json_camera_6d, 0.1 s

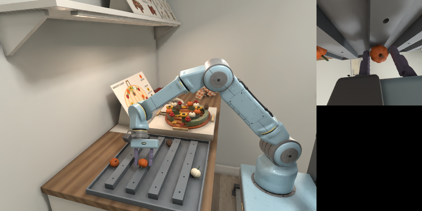R -78 216 754, -3 97 -24, 99 -1 -14, 44. Base. Camera 1363, -4 -94 -34
{"arm": {"position": [-0.078, 0.216, 0.754], "rotation": [0.139, 0.236, 0.962, 0.990, -0.008, -0.141], "gripper": 0.044}, "base": [0.000, 0.000, 0.000]}

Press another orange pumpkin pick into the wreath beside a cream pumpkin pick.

{"arm": {"position": [-0.076, 0.214, 0.758], "rotation": [0.230, 0.445, 0.866, 0.957, 0.057, -0.283], "gripper": 0.044}, "base": [0.000, 0.000, 0.000]}
